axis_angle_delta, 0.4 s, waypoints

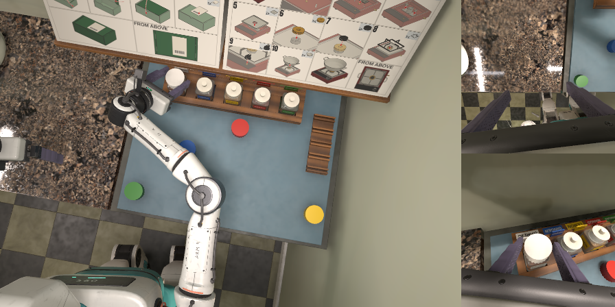R 720 -156 128, 62 -39 -68, -53 -85 1, 69. L 440 175 279, 0 0 -100, 0 -100 0, 128. Base. Camera 332 -328 1158, 15 0 -99, 2 -100 1

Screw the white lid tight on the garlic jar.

right position: 0.0 0.0 0.0; rotation: 0.01 0.02 1.00 34.1
left position: 0.0 0.0 0.0; rotation: 0.97 -0.24 -0.01 0.1
base: 0.0 0.0 0.0
